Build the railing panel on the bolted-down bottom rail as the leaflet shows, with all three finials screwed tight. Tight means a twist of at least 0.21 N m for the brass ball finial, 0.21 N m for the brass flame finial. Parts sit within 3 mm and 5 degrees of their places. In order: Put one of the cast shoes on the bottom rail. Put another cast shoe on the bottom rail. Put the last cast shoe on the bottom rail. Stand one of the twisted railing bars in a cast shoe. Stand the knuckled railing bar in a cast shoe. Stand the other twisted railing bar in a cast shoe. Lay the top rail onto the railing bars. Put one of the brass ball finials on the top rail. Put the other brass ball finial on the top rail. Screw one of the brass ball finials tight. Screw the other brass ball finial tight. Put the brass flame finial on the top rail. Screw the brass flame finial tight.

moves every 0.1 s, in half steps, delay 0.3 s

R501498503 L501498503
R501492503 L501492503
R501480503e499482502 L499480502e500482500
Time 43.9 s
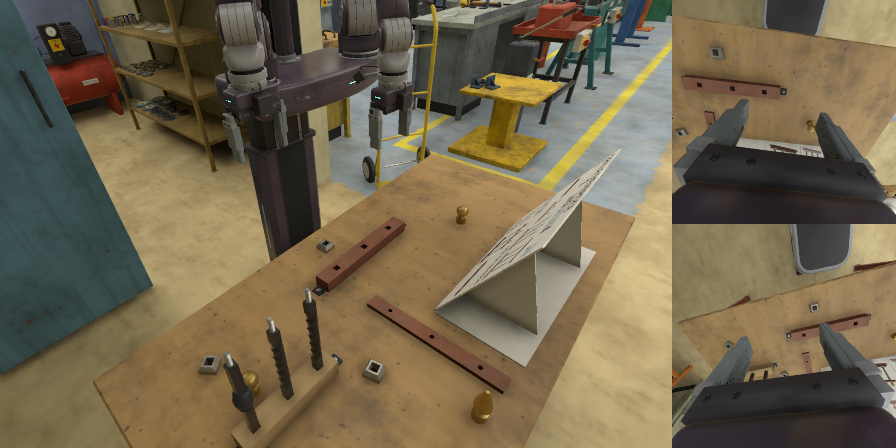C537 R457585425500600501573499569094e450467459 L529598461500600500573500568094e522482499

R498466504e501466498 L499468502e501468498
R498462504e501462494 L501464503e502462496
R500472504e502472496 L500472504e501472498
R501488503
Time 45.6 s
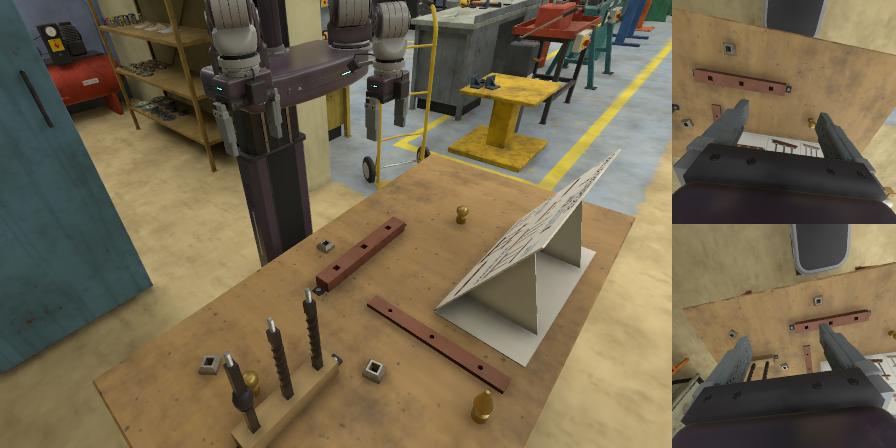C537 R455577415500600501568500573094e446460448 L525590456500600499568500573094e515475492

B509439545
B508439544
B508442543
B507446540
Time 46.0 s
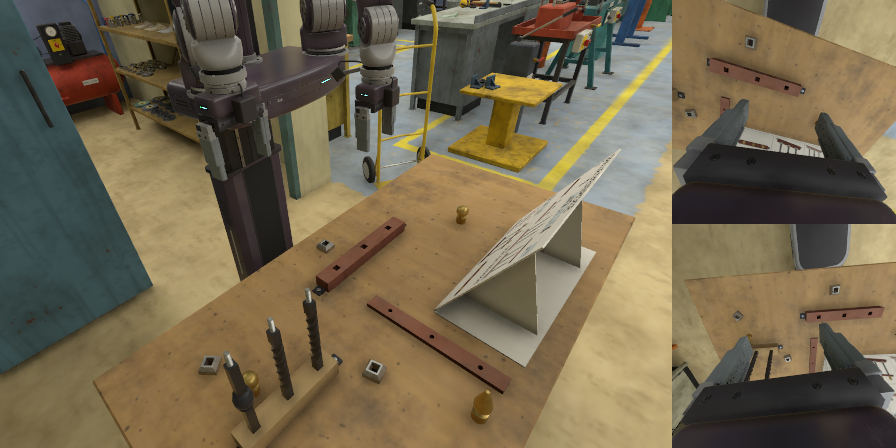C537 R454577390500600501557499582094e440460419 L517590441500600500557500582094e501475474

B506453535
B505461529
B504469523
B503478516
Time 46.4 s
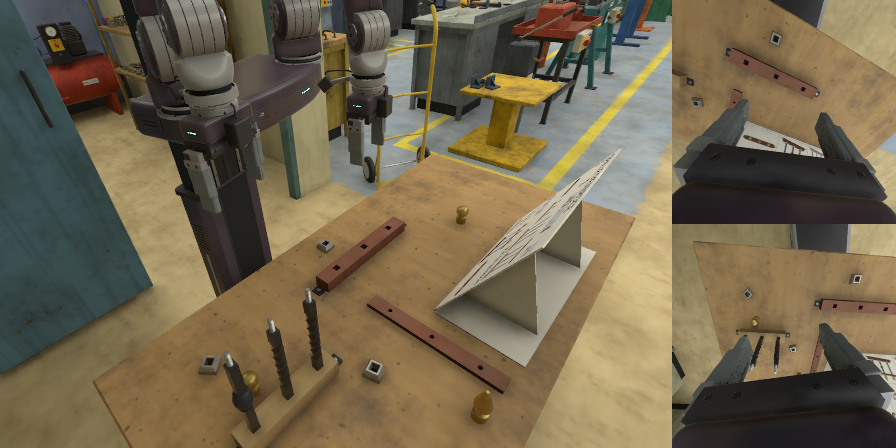C537 R456578369500600501546499589094e439460398 L512590427500600500546500589094e493475460

B501488508
hold
hold
hold
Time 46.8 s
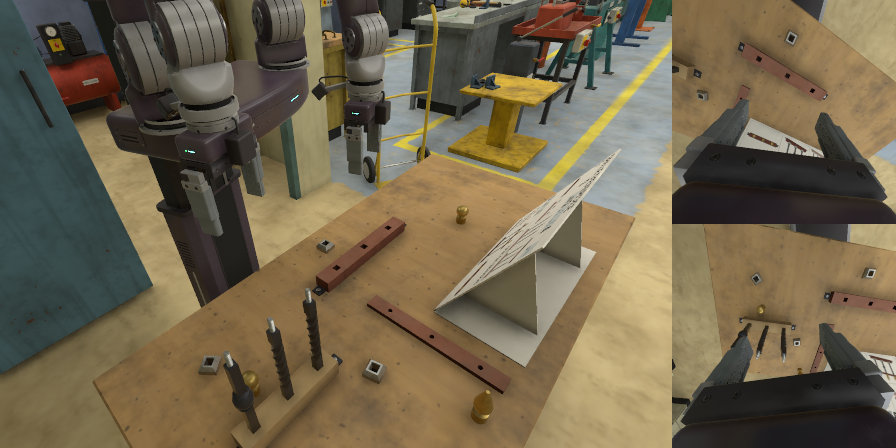C537 R459577359499600501540499592094e439460389 L511590421500600500540500592094e490475453

hold
hold
R489526495500496500489 L488524503500504500489
R478556494498492499477 L476552513500508500477
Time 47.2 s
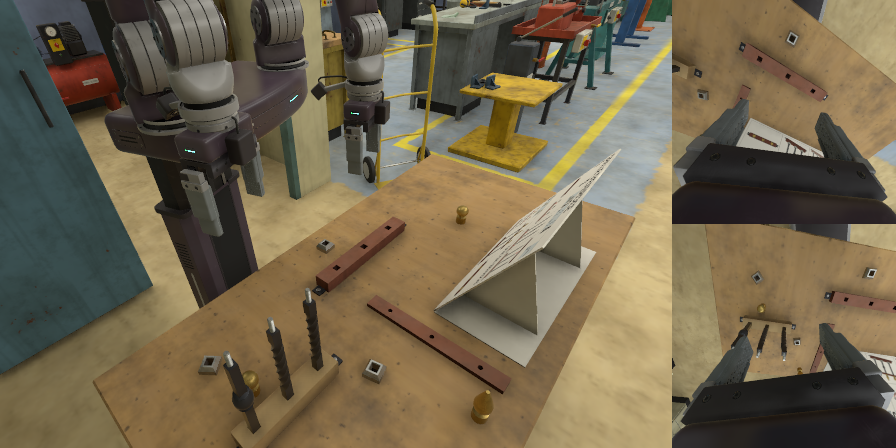C537 R459577360500600501540500592094e439460388 L511590422500600500540500592094e490475453

R471574491498490499500 L469570519500510500500
R468584489498490499489 L464580520500510500489
R466588488498488499500 L462584520500512500500
R465588490498488499500 L462582520500512500500
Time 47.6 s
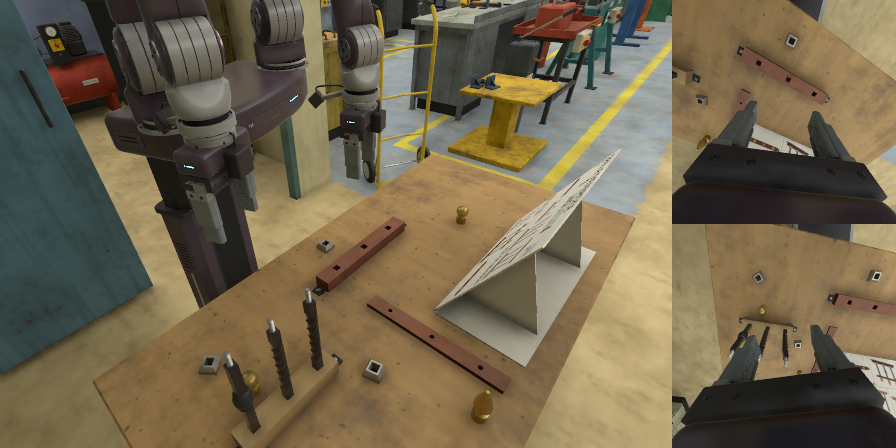C537 R456586358500600501536499593071e443465379 L507598422500600500544500590071e491480448

R465588490497488501500 L462582520498512499500
R464590492498488499500 L463584522498512499500
R464590492498488499500 L463582522498512499500
R467588491497488501500 L462582520500512500500e494578457
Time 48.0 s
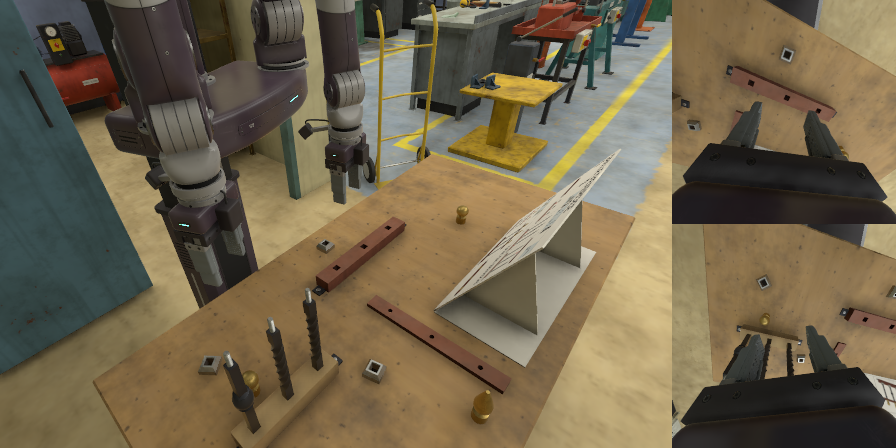C537 R449605355500600501528499596060e445481362 L499617426500600501551499586060e491494439

R465588490497488501500 L462584520500512500500
R466588488500488500500 L464582520498512499500
R466588488500488500500 L470568517498510499500
R467586491497488501500 L476550513500508500500
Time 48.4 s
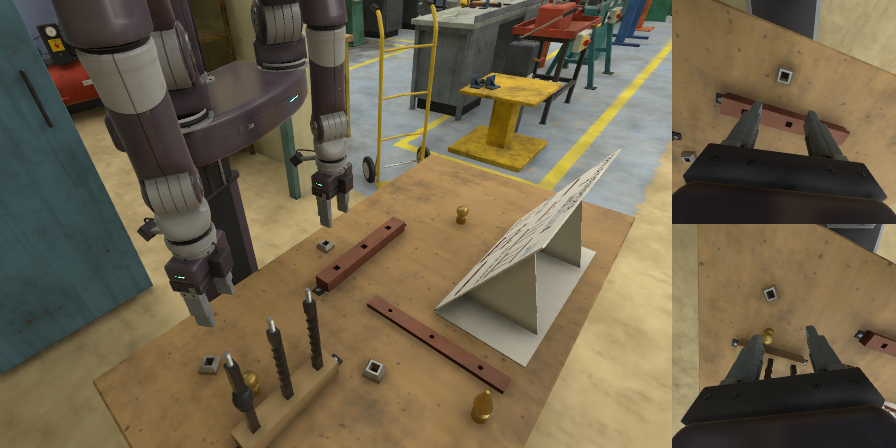C537 R441626352500600500519500598060e441501348 L491636430500600501559499581060e489512430

R470572493497490501500 L487526509
R478554494497492501500
R487530498
hold
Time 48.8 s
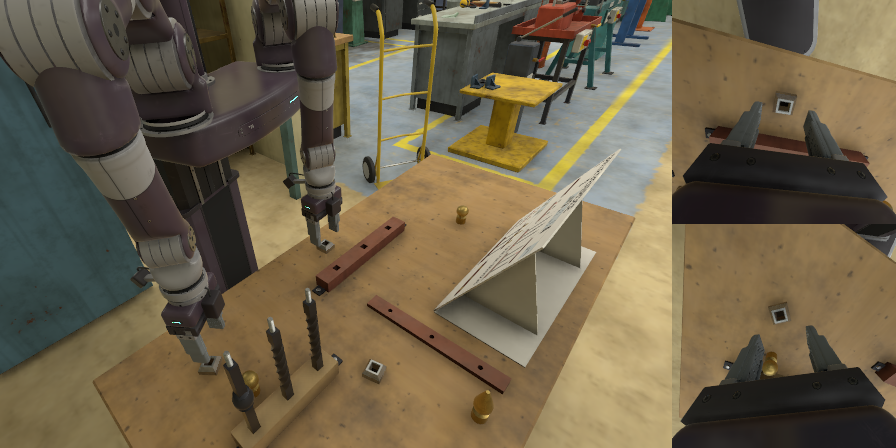C537 R434645350500600501510499599060e435520341 L485650432500600501565499576060e486524427

hold
hold
hold
hold
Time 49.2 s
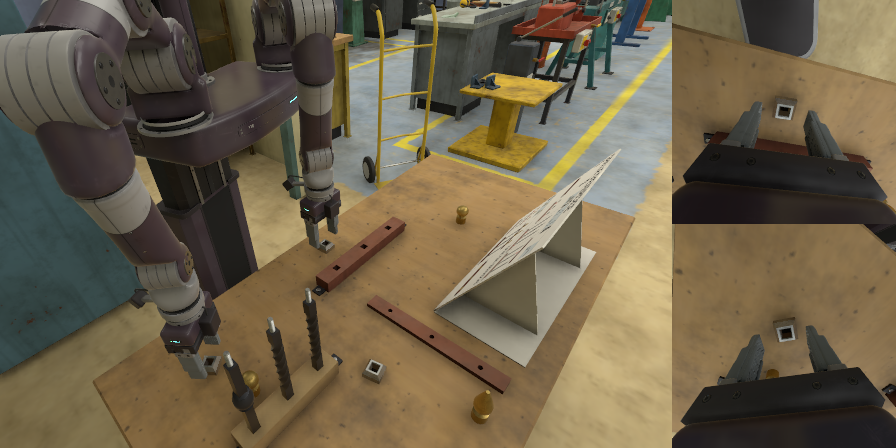C537 R432651349500600500508500600060e433524340 L485651433500600501565499576060e486524427

hold
R501496503 L498498504
hold
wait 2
L502516501
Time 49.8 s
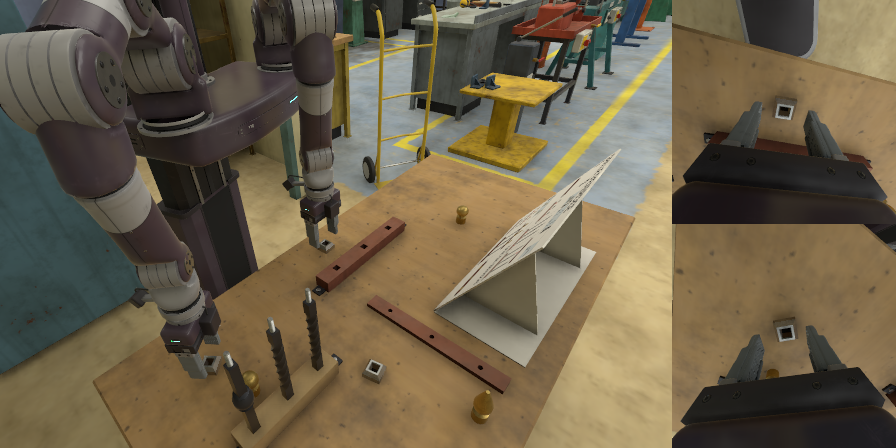C537 R432651349500600500508500600060e433524340 L485650433500600501565499576060e486524427

L504534500497498501488
R499498502 L502534501
L501524503
L499512502
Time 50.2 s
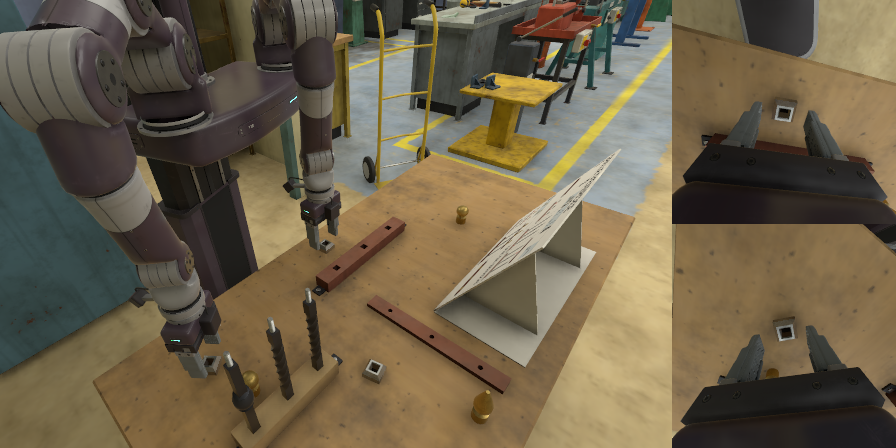C537 R432651349500600500508500600060e433524340 L485654433500600500564500577048e487528427

L499504502
hold
hold
L499498502500500500460
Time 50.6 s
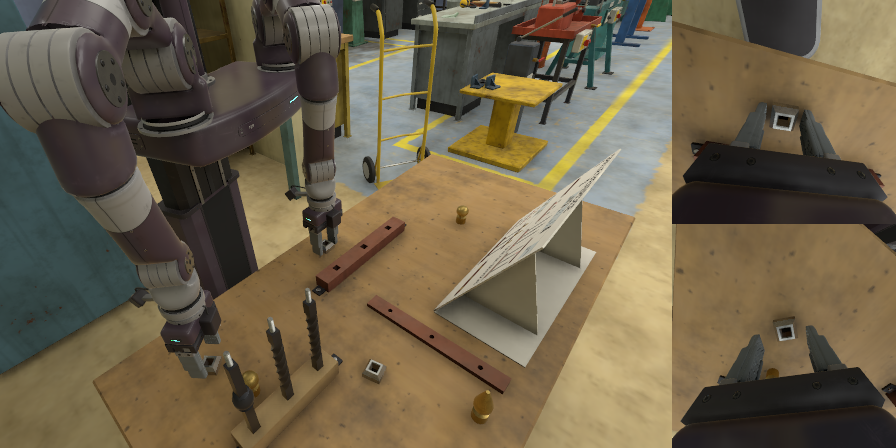C537 R432651349500600500508500600060e433524340 L485658433500600500564500577048e487531427

L499498502500500500460
L499498502500500500460
L499498502500500500490
L503494504500500500490
L515472505500500500490
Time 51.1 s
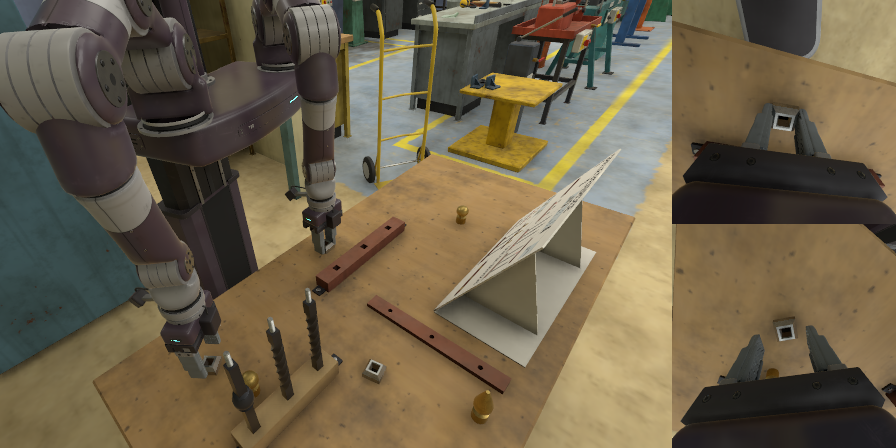C537 R432651349500600500508500600060e433524340 L485658433500600500564500577033e487532427

L531450508500502500500
L556442518501504498500
L576446522501504498500
L588454524
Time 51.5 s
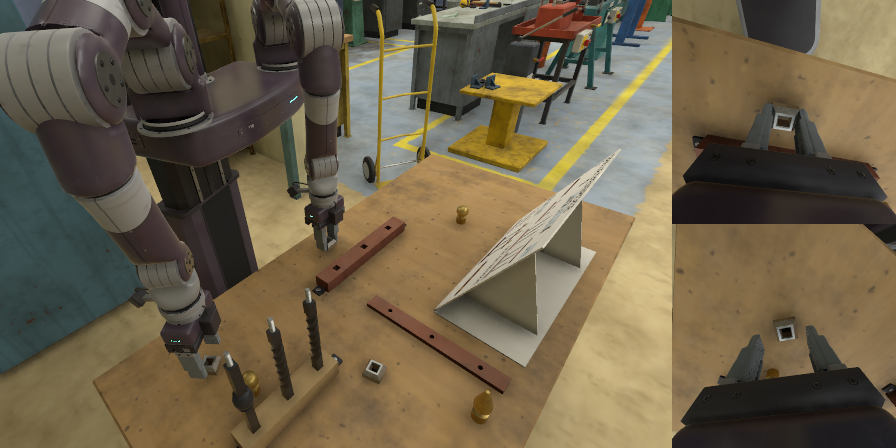C537 R432651349500600500508500600060e433524340 L489652433499600500564501576033e491526429

L593462524500502500500
L595466523500504500500
L591470523
L579474520501502498500
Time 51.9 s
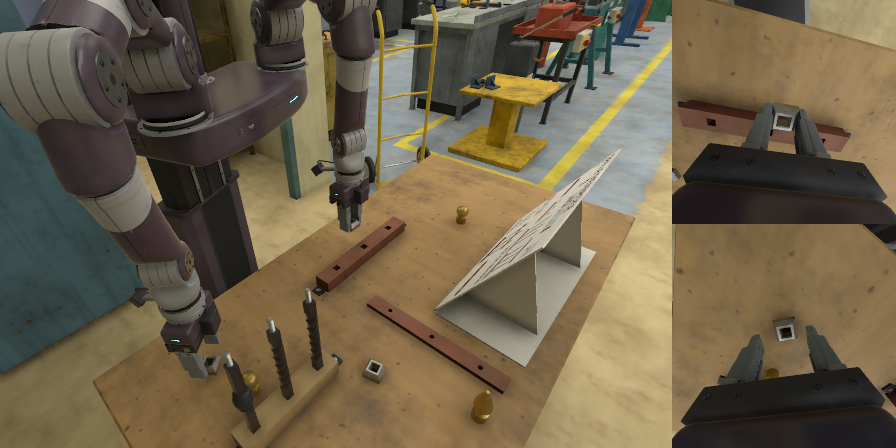C537 R432651349500600500508500600060e433524340 L508642438500600499566501575033e507515440

L562480514501502498500
L536488508
Le494498517
Le489500510
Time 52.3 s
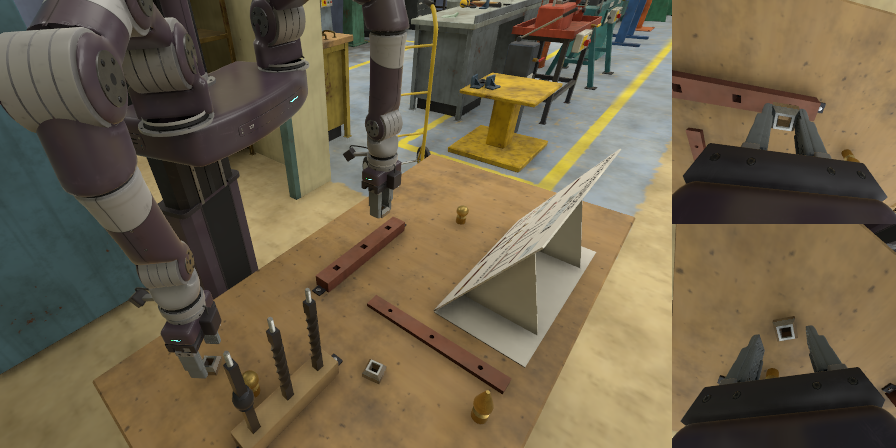C537 R432651349500600500508500600060e433524340 L525637443500600500568500574033e517511449

Le490500506
L499498502
hold
L501512503
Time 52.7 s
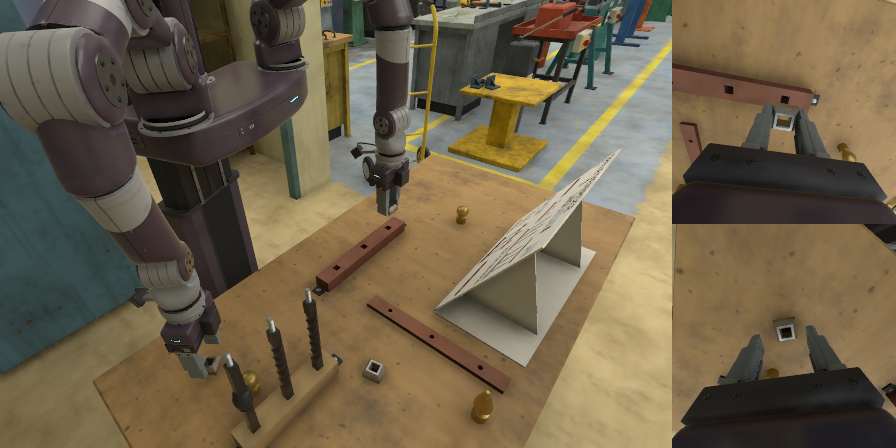C537 R432651349500600500508500600060e433524340 L527636443501600500568499573033e517510450

L502536505
L502550505500502500500
L501552503
L500542500498500499500
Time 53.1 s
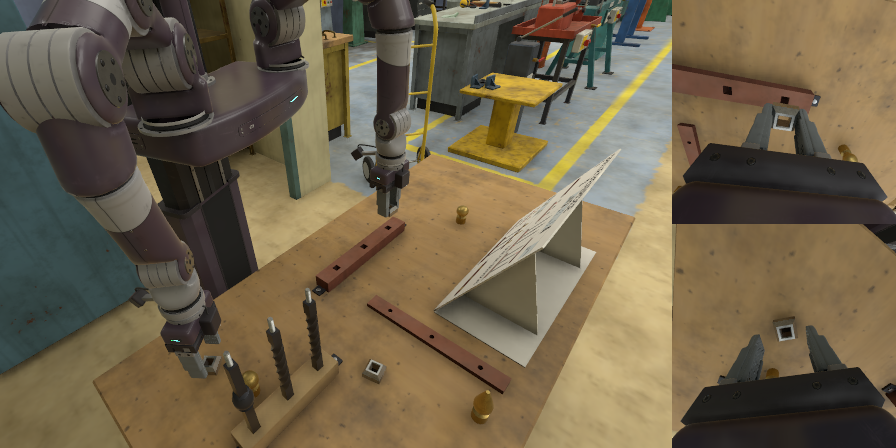C537 R432651349500600500508500600060e433524340 L527640443500600500568500573033e518514449

L497528501
L499514502
Le488508512
Le486504511
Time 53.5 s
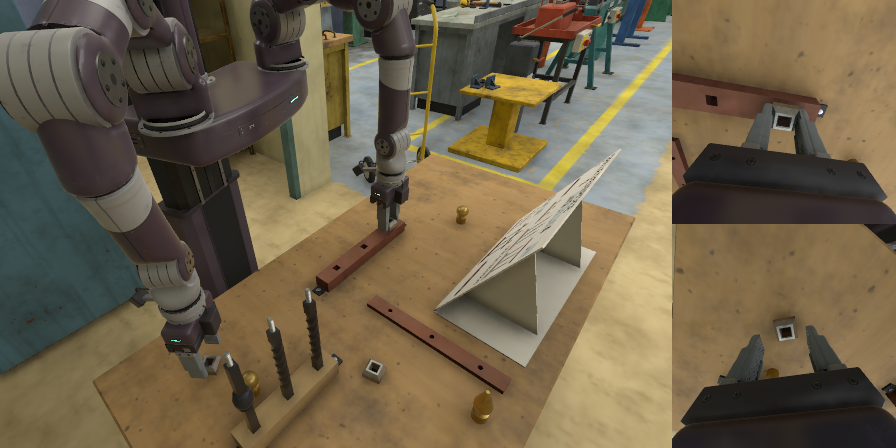C537 R432651349500600500508500600060e433524340 L527650443500600500568500573033e520524449

Le486502511
Le486502511
hold
hold
L498500504500500500515
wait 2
L499498502
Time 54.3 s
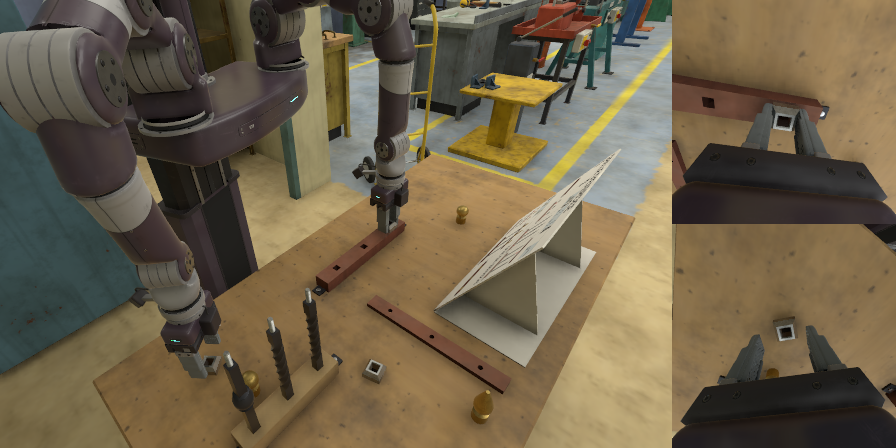C537 R432651349500600500508500600060e433524340 L527650443500600500568500573033e520524449

R498508504 L499486502
R497526507 L500464500
R497534507500500500488 L500460500
R497528505 L499478502
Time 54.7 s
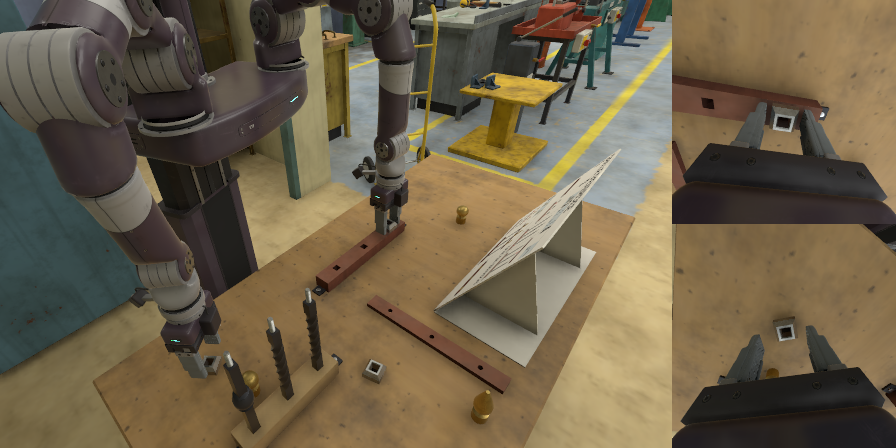C537 R432651349500600500508500600060e433525340 L527650443500600500568500573048e520523449

R498518504
hold
hold
hold
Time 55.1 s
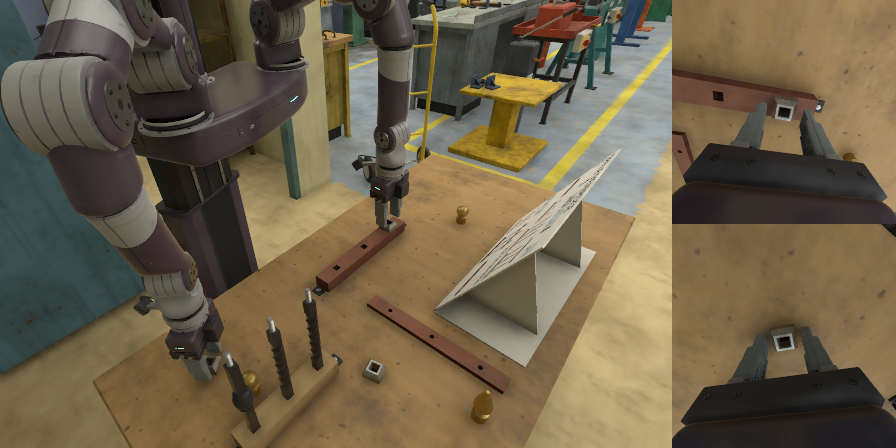C537 R432658350500600500508500600048e433531339 L527644443500600500568500573048e519518449

R499498502
hold
hold
R499498502500498500460
R499498502500498500460
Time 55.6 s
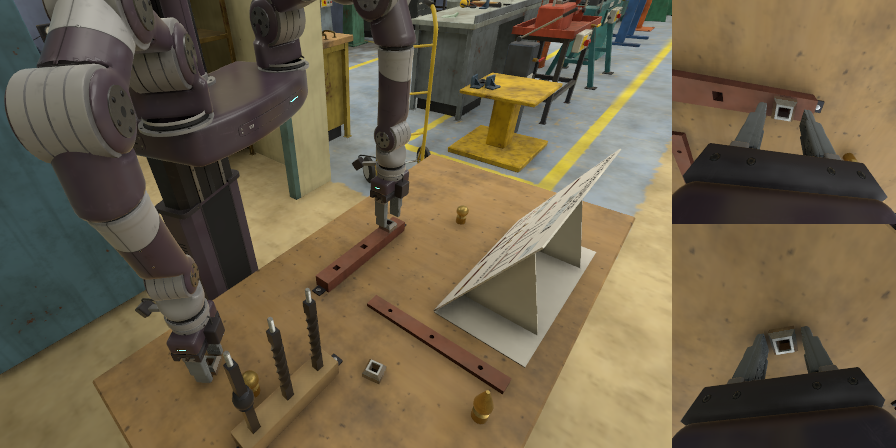C537 R432658350500600500508500600048e433532339 L527644443500600500568500573048e519518449

R499498502500500500461
hold
R500496504498502499500 L500498504
R505482509498512499500 L501490516
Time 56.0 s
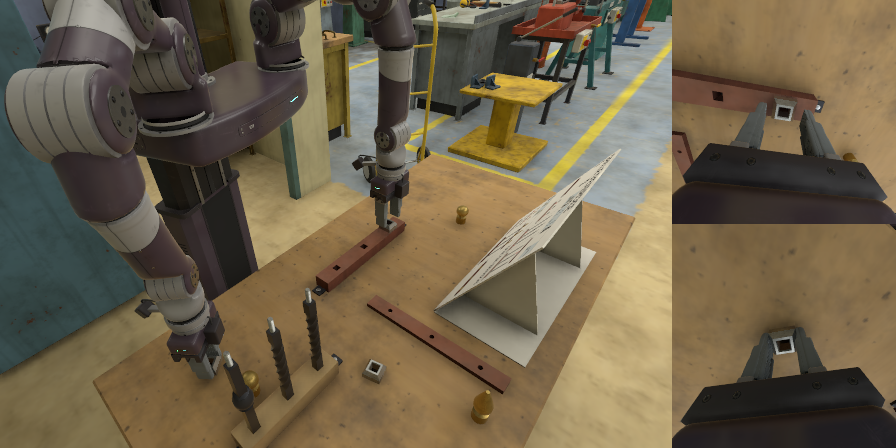C537 R432658350500600500507500600033e433532339 L527644443500600500568500573048e519518449

R513466515500520500500 L506480534
R532454531500526500500 L511476556
R550452548501530498500 L516476574
R564458561501524498500 L519484586
R571468569501518498500 L520492593
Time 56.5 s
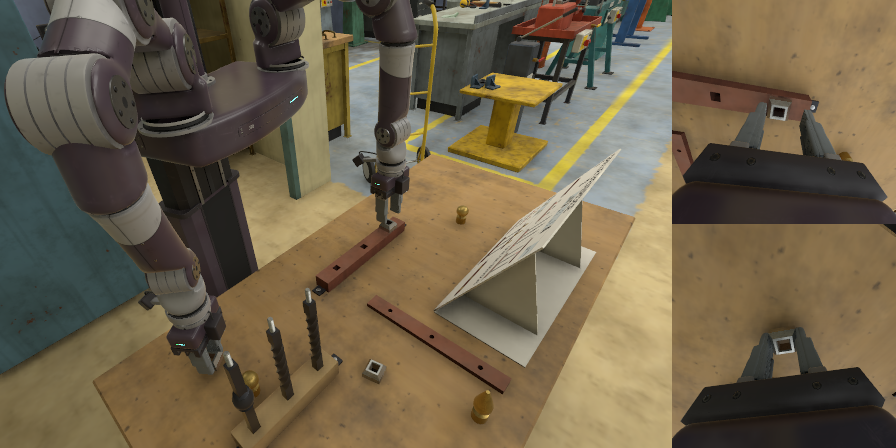C537 R434653352500600500518500598033e438526341 L528642448500600500568500573048e522515455

R573476570501512498500 L522500594
R575480571502508496500 L523506597
R574482573502508496500 L524510595
R573482574503508499500 L524512595500500500500
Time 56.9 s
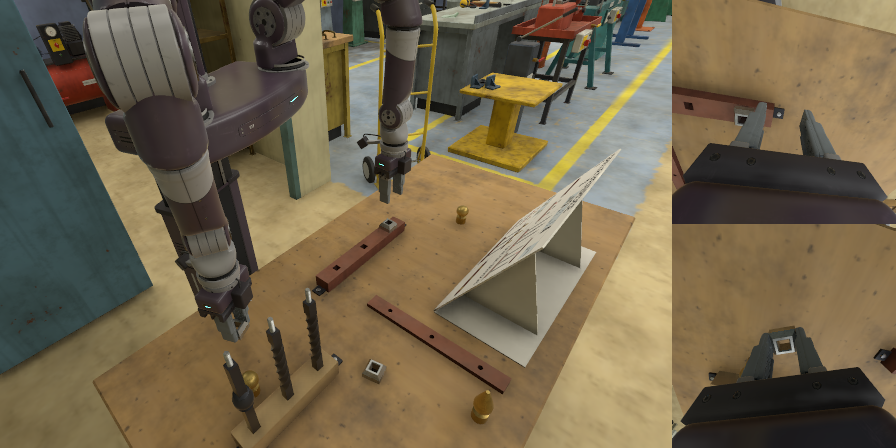C537 R448645365499600499535501594033e460520352 L532639467500600499568500573048e526513472

R574484573503510499500 L524514595
R574484573502514496500 L523514593
R575484571502516496500 L520510580
R573484570503520499500 L516508560
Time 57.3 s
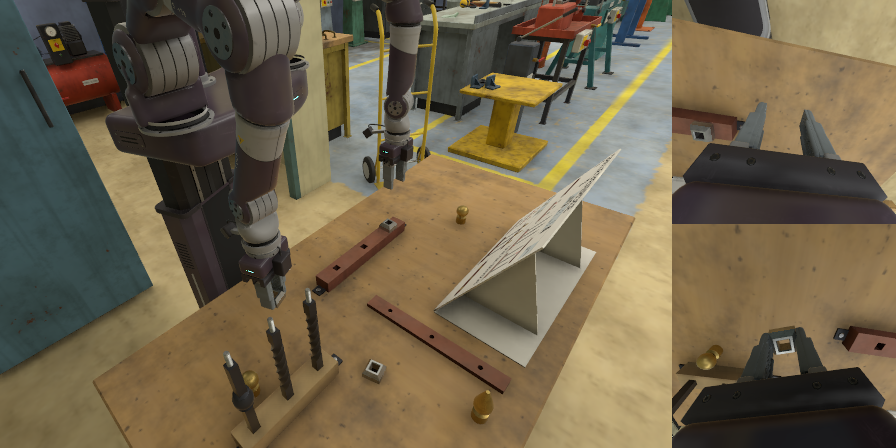C537 R464641380499600499541501591033e481516374 L537642488500600499568501573048e531516491

R571484569503524499500 L511504534
R570484566503526499500
R562488556503526499500
R548490543504522497500
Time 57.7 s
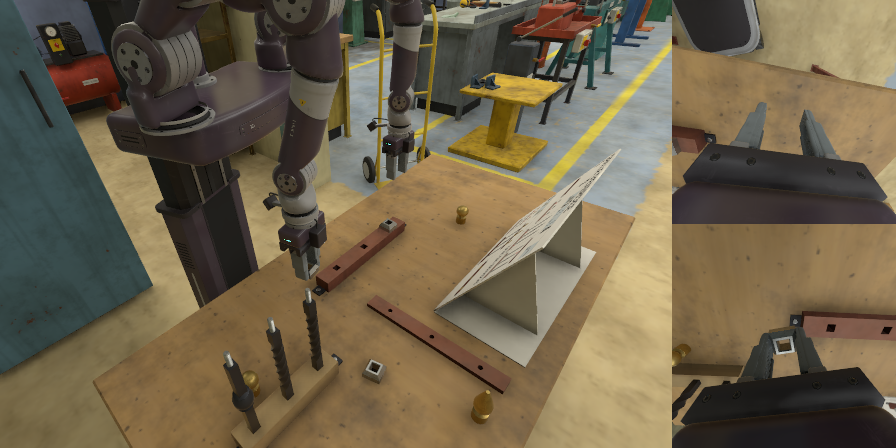C537 R481638396499600499554501584033e490511397 L540645504500600499568501573048e533518503

R525492523503512499500
R508496506
hold
hold
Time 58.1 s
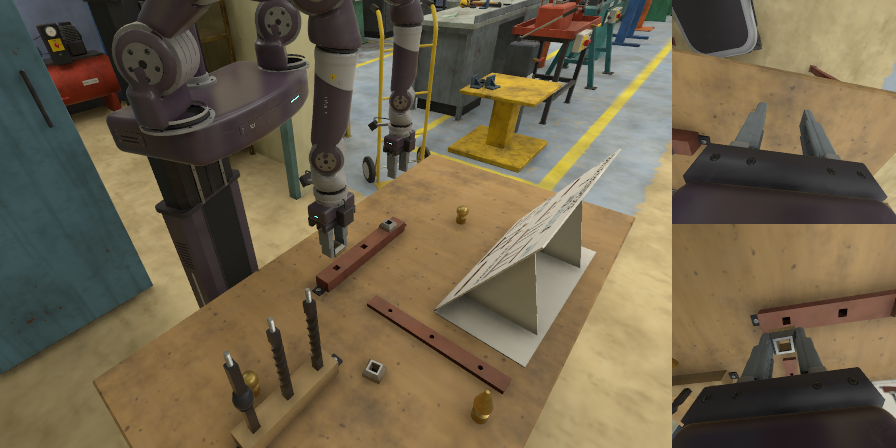C537 R493636407500600500567500574033e492509407 L541645505500600500568500573048e532518503

hold
hold
R496500498 L496498498
hold
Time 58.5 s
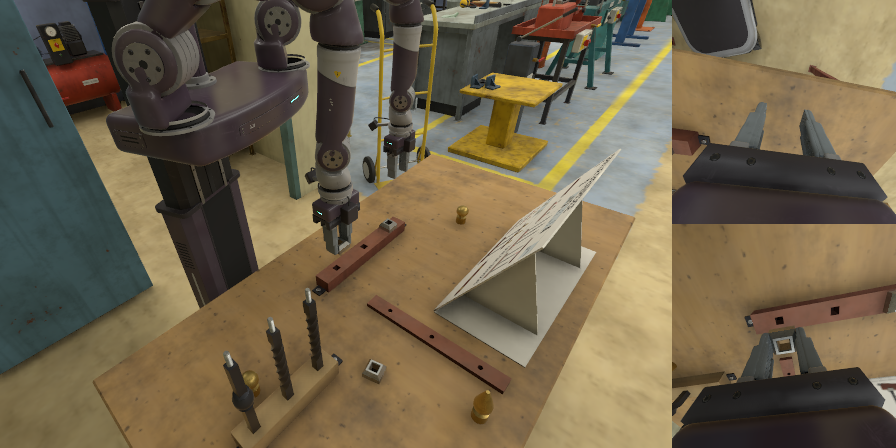C537 R494636407500600500568500574033e492509407 L541645505500600500568500573048e532518503

R497498496
hold
hold
hold
R489524499
